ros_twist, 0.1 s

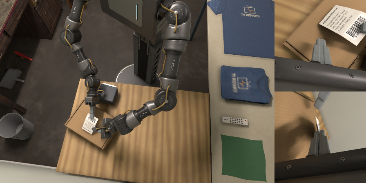R 602 88 140, 75 57 -35, 40 5 92, 0. L 643 183 128, 32 -43 -85, -80 -60 0, 0. Base. Camera 693 493 1295, -31 -23 -92, -60 80 1

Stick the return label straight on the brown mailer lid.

right_twist: {linear: {x: -0.030, y: -0.002, z: -0.069}, angular: {x: -0.11, y: 0.46, z: 0.00}}
right_gripper: {position: 0.000}
left_twist: {linear: {x: 0.095, y: -0.138, z: -0.056}, angular: {x: 0.00, y: 0.00, z: 0.00}}
left_gripper: {position: 0.000}
cmd_vel: {linear: {x: 0.000, y: 0.000}, angular: {z: 0.00}}
